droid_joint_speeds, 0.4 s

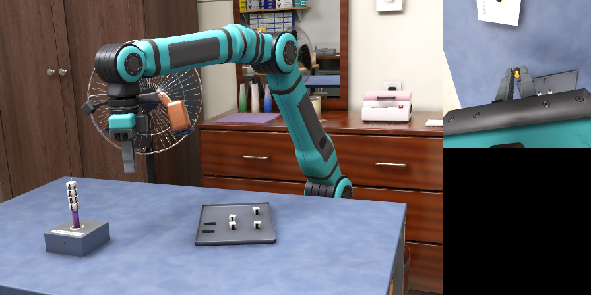R joints 43 26 67 0 87 -129, 687 -588 180, 0 1 -100, -100 8 0, 14. Base. Camera 1814 -417 470, -97 3 -22, 4 100 -5

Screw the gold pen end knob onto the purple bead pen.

[0.12, 0.25, -0.47, -0.01, 0.21, -0.80, 1.00, 0.000, 0.000, 0.000]
